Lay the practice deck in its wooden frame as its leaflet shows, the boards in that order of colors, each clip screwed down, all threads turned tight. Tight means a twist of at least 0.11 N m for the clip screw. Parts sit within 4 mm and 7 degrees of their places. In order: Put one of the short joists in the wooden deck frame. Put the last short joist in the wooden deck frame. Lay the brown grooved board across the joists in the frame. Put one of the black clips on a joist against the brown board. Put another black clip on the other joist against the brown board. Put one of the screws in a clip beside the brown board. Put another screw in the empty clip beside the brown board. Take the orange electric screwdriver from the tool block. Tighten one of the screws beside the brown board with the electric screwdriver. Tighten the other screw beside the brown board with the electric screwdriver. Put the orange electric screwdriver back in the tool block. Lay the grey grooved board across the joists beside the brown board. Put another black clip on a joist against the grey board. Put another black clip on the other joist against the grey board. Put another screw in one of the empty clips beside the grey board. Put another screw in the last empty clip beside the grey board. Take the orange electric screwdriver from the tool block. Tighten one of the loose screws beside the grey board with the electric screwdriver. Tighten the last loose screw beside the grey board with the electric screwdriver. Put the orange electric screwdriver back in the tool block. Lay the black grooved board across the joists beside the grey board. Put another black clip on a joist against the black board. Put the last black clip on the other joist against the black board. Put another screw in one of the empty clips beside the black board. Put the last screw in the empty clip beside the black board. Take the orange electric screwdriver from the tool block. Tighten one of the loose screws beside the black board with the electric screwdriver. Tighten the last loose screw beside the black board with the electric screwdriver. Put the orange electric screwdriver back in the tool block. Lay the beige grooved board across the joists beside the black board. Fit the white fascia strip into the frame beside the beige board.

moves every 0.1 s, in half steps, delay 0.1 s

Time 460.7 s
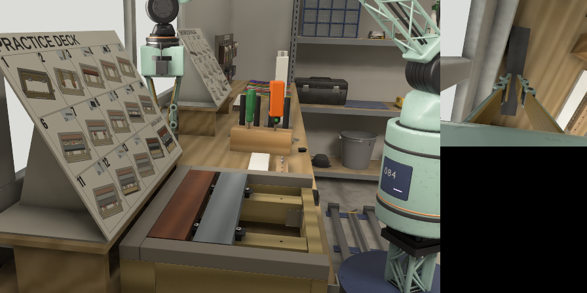C516 R460577542501600500600499503015e551420560

R502524500
R508518502
R514510501
R522508501
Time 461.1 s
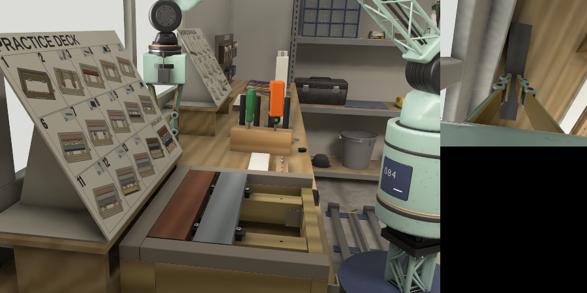C516 R462579542500600500600500503014e551420560

R527508500
R529508500
R527506500
R518500500
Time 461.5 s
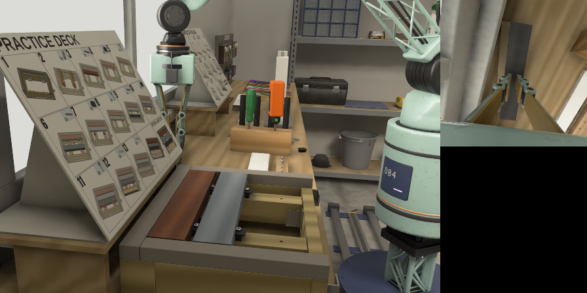C516 R467579543499600500600501503014e554417560

R510494500
R502492500
hold
R500500500
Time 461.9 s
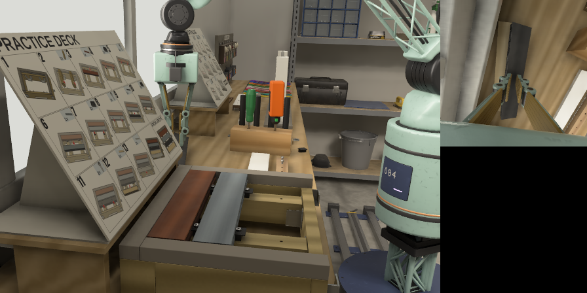C516 R468578543500600500600500503014e555416560

hold
hold
R500498502500500500540
R498486516500500500540
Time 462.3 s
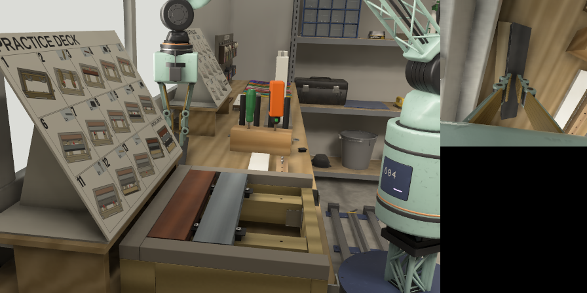C516 R468578543500600500600500503014e555416560

R497472532500500500540
R496460544500500500540
R495462548500500500538
R496482536
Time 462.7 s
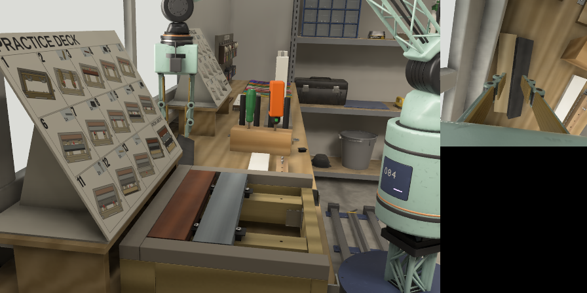C516 R467571551499600500600501503061e558412566

R497504520
R499514506
R500512500
R500508498
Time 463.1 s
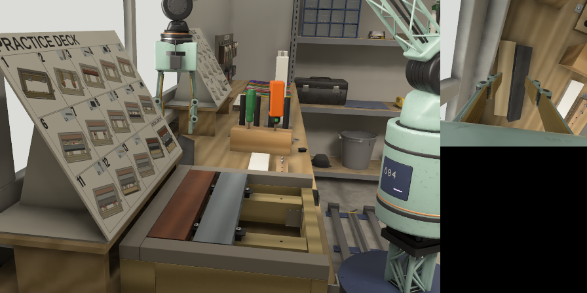C516 R467572554500600500600500503070e557413567

hold
hold
R505502495499500504497
R510506490500500510500
